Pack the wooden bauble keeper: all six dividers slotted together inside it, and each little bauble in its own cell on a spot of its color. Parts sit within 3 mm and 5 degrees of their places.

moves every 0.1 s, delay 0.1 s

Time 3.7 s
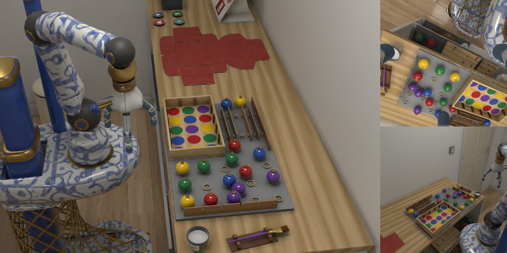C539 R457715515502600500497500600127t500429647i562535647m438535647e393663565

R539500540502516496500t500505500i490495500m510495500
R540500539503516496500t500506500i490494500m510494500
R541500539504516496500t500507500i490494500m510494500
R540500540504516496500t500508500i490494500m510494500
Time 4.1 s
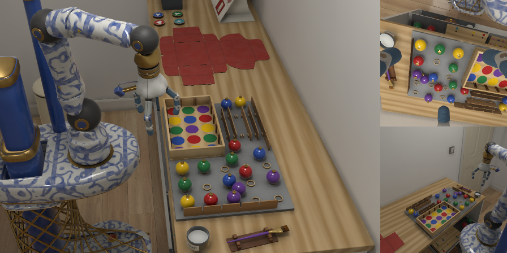C539 R474715532507600502520497598105t500436647i551530647m449529647e398662566

R540500540504516496500t500508500i490494500m510494500
R541500540504516496500t500508500i490494500m510494500
R540500539504516496500t500508500i490494500m510494500
R539500539504516496500t500509500i489494500m511494500
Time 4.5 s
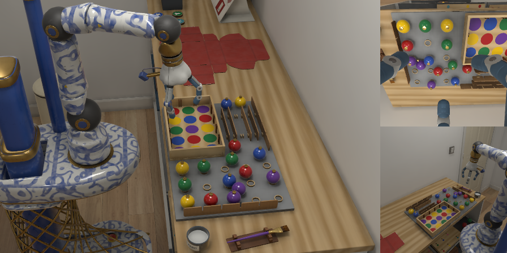C539 R492715548513599504542491590080t500446647i539523647m461523647e406661568

R540500540504516496500t500510500i489494500m511494500
R541500540505516496500t500512500i489494500m511494500
R541500540505516496500t500512500i490494500m510494500
R540500539505516496500t500512500i495497500m505497500
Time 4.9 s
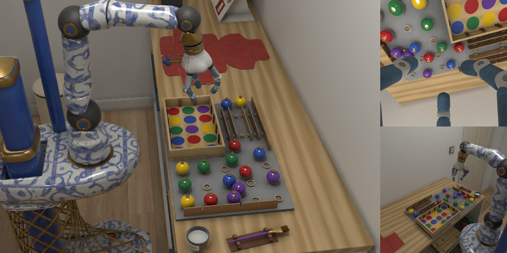C539 R509715565519598505562484577054t500458647i527516647m473516647e417661570

R541500539505516496500t500513500i496498500m504498500
R541500539506516496500t500504500i498499499m502499499
R541500540506515496500t500506497i489494495m511494495
R541500540506515497500t500503500i500499500m500499500
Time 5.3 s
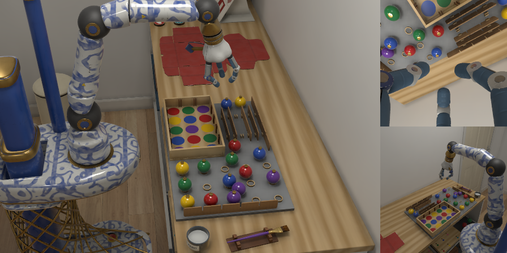C539 R526715582525597507577476559035t500472647i521512647m479512647e431664574

R540501539506515497500t500505499i496498499m504498499
R540502539506515497500t500510497i491495496m509495496
R539503538506515497500t500500501i503502501m497502501
R538509536506514498500t500499501
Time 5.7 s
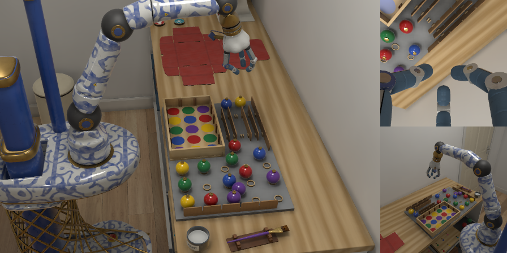C539 R541715596529595509586470541026t500476646i517510645m483510645e446670580

R534515532505513499500
R529522526504511501500t500499501
R524528523502509503500
R518532516501506504500
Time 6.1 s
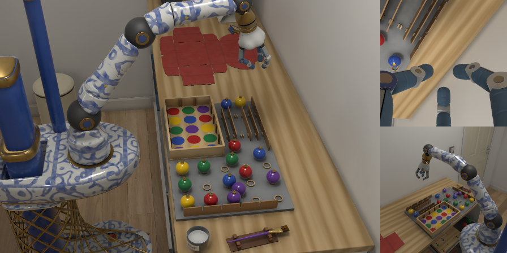C539 R558721612531595510593467519030t500477646i519511646m481511646e462680588

R512534511500504504500
R507533506500502505500
R504532504499501505500
R503531502499501505500
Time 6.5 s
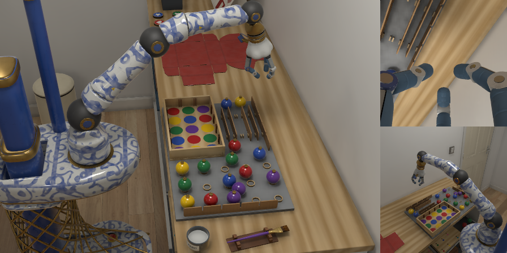C539 R563735617525596508596474512030t500476647i520512646m480512646e471690592

R501530501498500505500
R500529500498500505500
R500530500499500505500
R500529500499500505500
